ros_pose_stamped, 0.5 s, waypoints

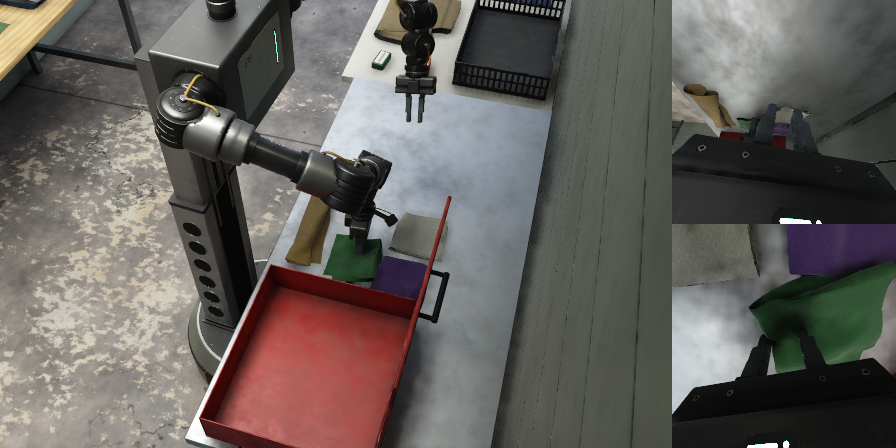R 396 -42 15, 1 -8 -100, 15 -99 8, 38. L 424 335 170, 16 -49 -86, 99 10 12, 22. Base. Camera 798 -1168 1545, -25 59 -77, 93 36 -3
right_pose: {position: {x: 0.3959, y: -0.0419, z: 0.0147}, orientation: {x: 0.996, y: 0.076, z: 0.000, w: 0.038}}
right_gripper: {position: 0.0381}
left_pose: {position: {x: 0.4244, y: 0.3350, z: 0.1703}, orientation: {x: 0.657, y: 0.705, z: -0.130, w: 0.232}}
left_gripper: {position: 0.0220}
base: {forward: 0.0000, left: 0.0000, turn_left: 0.000}

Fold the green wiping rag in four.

right_pose: {position: {x: 0.3966, y: -0.0495, z: 0.0146}, orientation: {x: 0.996, y: 0.076, z: 0.002, w: 0.053}}
right_gripper: {position: 0.0212}
left_pose: {position: {x: 0.4245, y: 0.3347, z: 0.1704}, orientation: {x: 0.657, y: 0.705, z: -0.130, w: 0.232}}
